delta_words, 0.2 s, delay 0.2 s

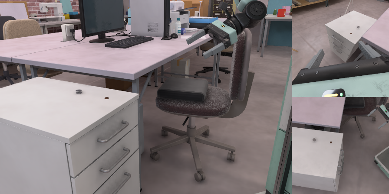R 181 146 867, -87 47 -18, -33 -26 91, 110. Camera 970, 0 36 93, 100 1 0

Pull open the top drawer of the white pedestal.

R left 55 down 54 near 32 tipaway 14 ccw 1 tipright 4 close 40
